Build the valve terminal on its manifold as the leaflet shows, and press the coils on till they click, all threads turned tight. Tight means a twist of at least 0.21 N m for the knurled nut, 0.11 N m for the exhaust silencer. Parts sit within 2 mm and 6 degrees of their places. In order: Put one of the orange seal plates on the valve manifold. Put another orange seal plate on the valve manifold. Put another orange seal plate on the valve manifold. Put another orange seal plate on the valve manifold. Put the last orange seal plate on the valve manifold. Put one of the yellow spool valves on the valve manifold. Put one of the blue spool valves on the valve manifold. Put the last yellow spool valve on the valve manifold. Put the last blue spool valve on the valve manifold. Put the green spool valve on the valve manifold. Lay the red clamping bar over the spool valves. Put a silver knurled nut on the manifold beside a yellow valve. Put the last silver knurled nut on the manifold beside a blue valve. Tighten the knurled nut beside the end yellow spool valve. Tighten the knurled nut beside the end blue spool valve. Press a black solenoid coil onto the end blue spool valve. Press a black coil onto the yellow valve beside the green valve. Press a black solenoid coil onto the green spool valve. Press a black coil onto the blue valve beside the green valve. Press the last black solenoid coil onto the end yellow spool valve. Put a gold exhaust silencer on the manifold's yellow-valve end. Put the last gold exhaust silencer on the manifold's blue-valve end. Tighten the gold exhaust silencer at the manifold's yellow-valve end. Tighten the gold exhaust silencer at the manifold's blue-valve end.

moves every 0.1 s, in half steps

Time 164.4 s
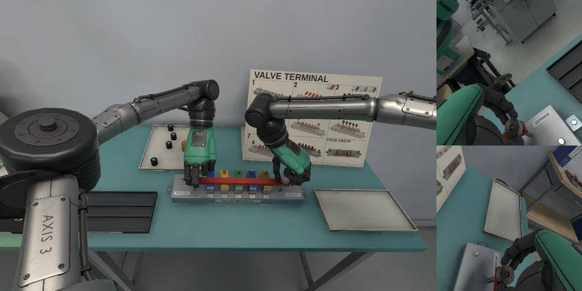C543 R553607343500600500595500468025t514526624i524566626m506567626r490543556l478542551e595534307 L491607342501600499502501600025t517473624i524432626m506434625r490457556l478458551e454546299

Rt500495500i500506500m500507500r500498502l500499502 Lt499506500i499495500m500495500r500501502l500501501
Rt501495500m500505499r500498506l500499503 Lt499505500m500495500r500502506l501502505
Rr500500505l501497504 Lr500501505l500502504
Rr500499504l501499505 Li500499500r500501503l501503504
Rr500500502 Lr500502504l500501504
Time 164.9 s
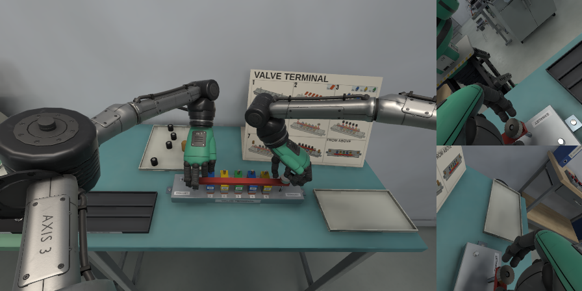C543 R553607343500600500595500468036t514521624i524572626m506573625r490541561l478539555e595534307 L491607342500600500502500600035t516478624i523428626m507428625r490459561l478460555e454546299

Rr500500502l500500503 Lt499500500
R500500500500484500500r500500502e501486496 L500500500500482500500l500499503
R500500498500448500500r500499503l500500502 L498498500500446500500r500500502e474504485
R498498498500412500500r500500502 L496498497500412500500
R498494498502390500500r500500502 L496496497502392502500r500499501e436500457
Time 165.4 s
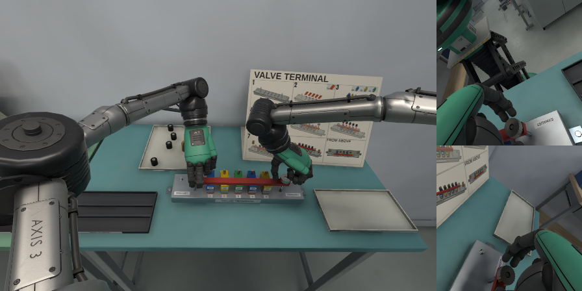C543 R553607343500600500600500501036t514521624i524572626m506573625r490540565l478539559e597530305 L490607343500600500468500595036t515479624i523428626m507428625r490461565l478461559e449547296

R501498496502382500500 L499500496500380502500r500499501
R502498498502378500500e584482486 L500496498500376500500e417494425
R502498500500378500500 L500498498500376500500
R502498500500378502500 L500496498500376500500
R502498498502382502500e603494465 L500498498500380500500e435496408
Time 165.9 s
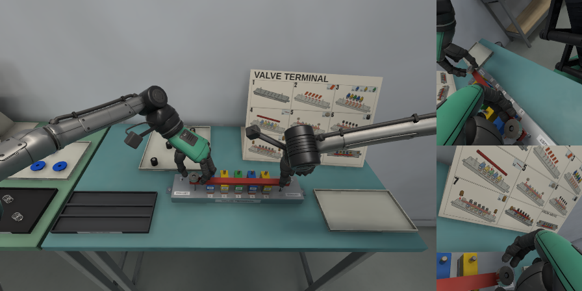C543 R553607343500600500545500589036t515521624i524572626m506573625r490540566l478539559e618525301 L490607342499600499401499516036t515479624i523428626m507428625r490460566l478461559e430546278

R502498498502390502500 L500498498502388500500
R502498498502398502500e586508462 L501498496502394500500
R502498502500406502500 L502498498502404500500
R502498502500414502500 L502498498502412500500
R504502503500418502500e541512476 L502502498502418500500
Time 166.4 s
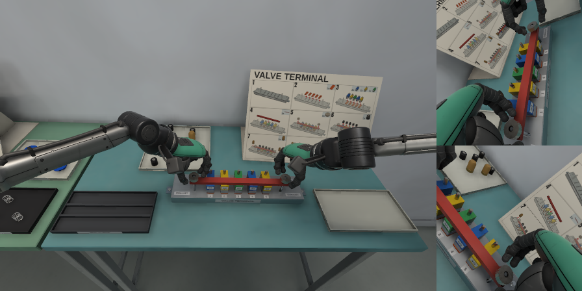C543 R553606342501600500457500591036t515521624i524572626m506573625r490540566l478539559e638526292 L490607342500600499427499432036t515479624i523428626m507428625r490460566l478461559e421544262

R503500505500424502500 L502500500502424500500e496508487
R501498504500430502500 L500498500502428500500
R501498504500434502500e529550499 L500498500502430502500
R501498504500430502500e527582507 L502498500500430502500e508490515
R504502503500424502500 L502500500500424502500
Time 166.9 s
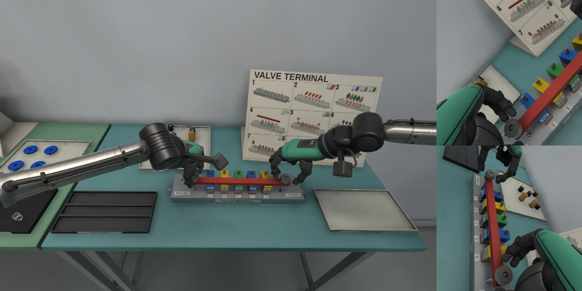C543 R553606342501600501411500546036t515521624i524572626m506573625r490540566l478539559e645536290 L490606342501600500483500402036t515479624i523428626m507428625r490460566l478461559e422544263

R504502503500420502500 L502502500500420502500
R502500502500410502500 L502500502500410502500
R500502502500394500500 L500502500500394502500e560478587
R498502502500382500500 L500502500499382504500
R498500502500378502500 L500500502497378504500e586490594
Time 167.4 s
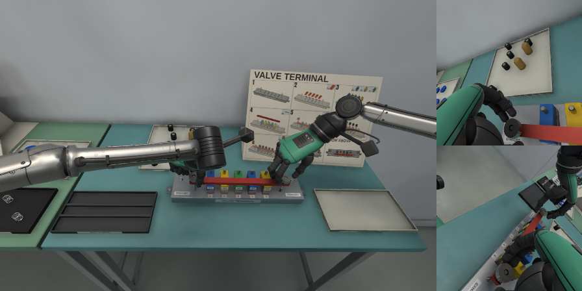C543 R554607343500600501407501463036t515521624i524572626m506573625r490540566l478539559e636550299 L490607342501600501564500423036t515479624i523428626m507428625r490460566l478461559e433541281

R498500500500376500500e390514550 L502500500497376504500e586496581
R498502500500376500500 L502500498497376504500e590474568
R498500500500380498500t500505500i500494500m500495500 L503500496497382504500t500495500i500506500m500505500e589452552
R498500498500390498500m500490500 L500498498498392502500e575454535
R498500500503416496500t500505500i500494500m500495500 L500498500498416502500i500506500m500505500e553472521
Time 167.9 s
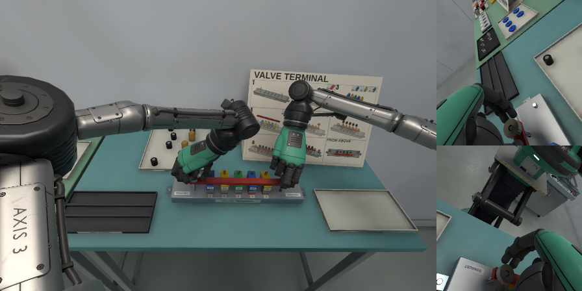C543 R553607343498600500478499402032t515523624i524569626m506570625r490540566l478539559e610552308 L491607342500600501600500509031t515477624i524430626m507430625r490460566l478461559e454534296

R500498502503456496500t500505500i500495500m500495500 L500498500498456502500t500496500i500506500m500505500
R502500502501504496500t500504500i500498500m499500500 L500500498498504500500t500496500m500505500
R504498503501552496500t500505500i500499500e538498492 L500500498498552498500t500499500i500502500e484482487
R504500501500588498500t501507498i499494498m500496498r500500499 L500500498500588498500t501492498i499505498m500503498r500500499
R502500500500612498500t502515495i498490497m500490496r500500497l501500497e599500478 L500500498500610498500t501484495i499509497m499506497r500500497l500500498
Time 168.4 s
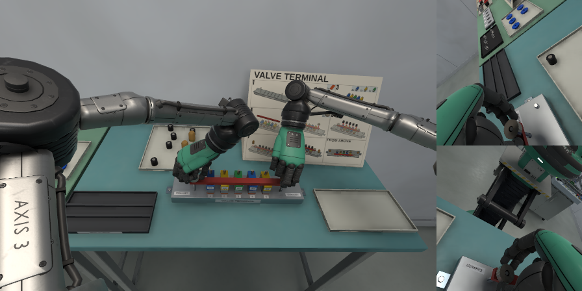C543 R553607343500600500483500401023t514529625i524566626m506567626r490540566l478539559e612552308 L490607342501600500599500513023t515474625i524435626m506436626r490460566l478461559e454530295

R502500500500622498500t503520493i498487496m500487495 L500502498500618500500t501479493i499511496m499508496l501500497
R502498500500626500500t503520493r500500497e619490455 L500500498500622500500t500479493i498512496m500509496r500500497
R502498500500626500500t503520493i498487496r500500497l501500498 L500500498500624498500t500479493m500509496r500500497l501499498e407528425
R502498500500626500500l501500498 L500500498500624498500t500479493i498512496l501500498
R500498500500618502500i497487496r500500497l500500498e576460448 L498500498500616498500r500500497l500500498
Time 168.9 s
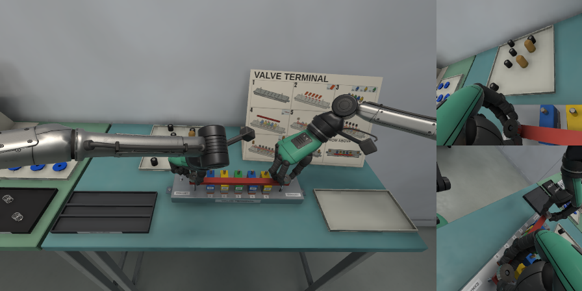C543 R553607343501600500402501479020t515530624i525565625m506565625r490540561l479539555e639549297 L491607342500600499550499413020t516471624i524436625m506436625r490460561l479460556e433533278

R500498500502602502500t502519493r500500497l500500498 L498498498500600498500
R502498502502588502500e525438470 L500500498500586498500r500500497l500500498
R502498502502580500500t501518494i498489497m500491497r500501497l500501498 L500500498500578498500t500481494l500499498
R502498500500576500500e498450487 L500498498501576496500
R500500500500572500500e500490498 L498500498499574496500r499499498l500499498
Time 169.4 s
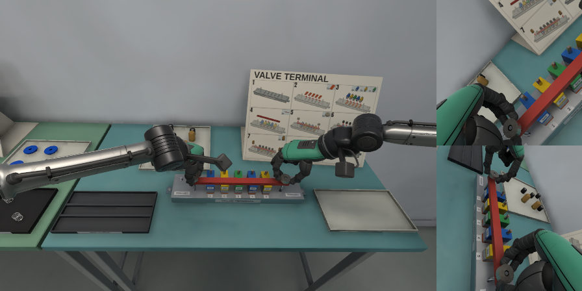C543 R553607342500600500416500555020t516529624i525565626m506564625r490541557l479540553e645535290 L490607342499600500473500404020t514470624i524436625m506435625r491460558l479460553e422540263

R502500500500574500500r499501499l500501499e497510508 L500500498498574498500
R502500502500578500500t500517495i498490497m499492497l500501499 L500498500498576498500e492524497
R502500502500580498500r500501499 L502498498498580498500m500509497r500498499l500499499
R502500500500584498500t500517495i498491497m500493497r500502499 L503500496499584496500
R502500500500590498500 L505500495498592498500t500480493m500508497
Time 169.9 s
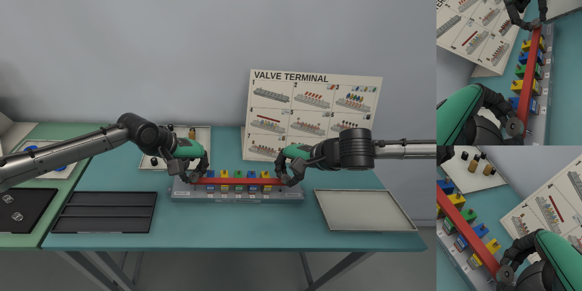C543 R553607342500600500470500595020t515528624i524563625m506564625r490542556l478541551e641536294 L489607343499600501419500442020t517470624i522431626m506439624r490458556l478458551e422544263

R502500500500598498500t501517495i498493498m500494498e424492544 L508500491496600497500e511508528
R502500500500608498500 L511500486494610499500e540508574
R502500498500616498500t504520494 L511500482494622499500e556504589
R503498496500622498500t506521494 L510500475492630499500t501488496e569504593
R503498494498624498500e400514530 L505500472494630501500t502493498i502513497m500500501e576506588
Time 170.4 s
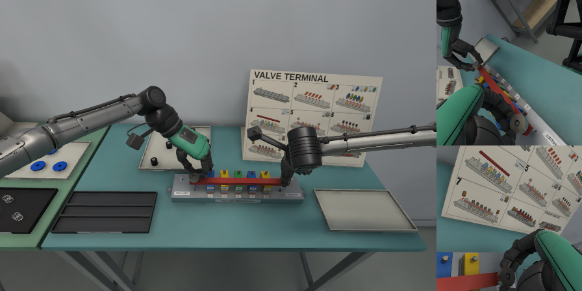C543 R553607343499600501562500579020t509527624i524561625m506563624r490543556l478542551e619536305 L491607345500600502406500534006t509461621i522434626m506445621r490457556l478458551e433546282

R501498496498626498500t510521495i499496499e405508520 L497500481496628501500t507495499i500513497m500499501e582508581
R498500498496626497500e411500511 L492502488496626501500t509497500i500510498m500497502e582502569
R498498500496618497500t510519495m500496498e422492503 L489502492496618501500t509499501i500508498m500495502e574500555
R498498500498606498500t512517495e436486497 L489500494498606502500t508501501i500507498m500495502e558494538
R496498501498580498500t514514496m500497498e448478493 L489502496498580502500t507501501i500506499m500496502r500500501l501501501e539494523
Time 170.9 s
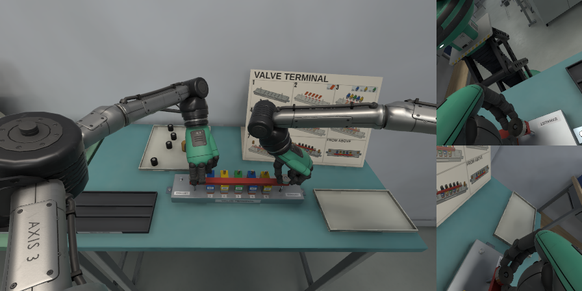C543 R553608342500600501599500486018t507530623i524563625m506562624r490543556l478542551e598536307 L492607342502600501483499599015t508468623i524435626m506441623r490457556l478458551e452546297

R495498505500542500500t515513497m500499500 L490502500497542504500t506500500i500504499r500500502l501501502
R497498506500514502500 Li500503499m500499500r500501503l501501503
R499498506t515511497i498491497m500497499 Lt505498500r500501504l500501503
Lt504495500m501501499l500501503
R499498506t508506499i499495498m500498499 Lt502497500i500502500m500501500r500500501l500500501
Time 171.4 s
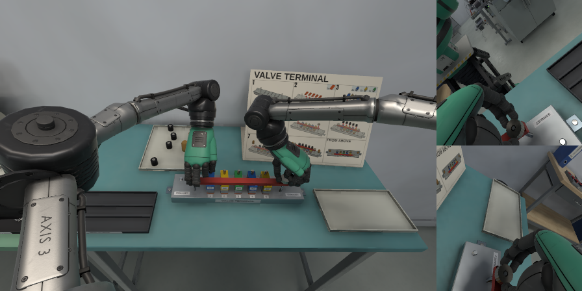C543 R553607342500600501595500469018t508531623i524564626m506563624r490543556l478542551e595534307 L491607342500600500502500600020t510471624i524435626m506439624r490459560l478460554e454545298

Rt501501500i500499500m500500501 Lt500499500i500501500r500500498l500499498
Rt500499500i500501500m500501500 Lt500501499i500499500m500499500l500499498
Rt501499500i500502500m500502500 Lt500502500i500499500m500498500
Rt501498500i500503500m500503500 Lt500503500i500498500m500497500r500499499
Rt501498500i500503500m500503500 Lt500503500i500497500m500498500
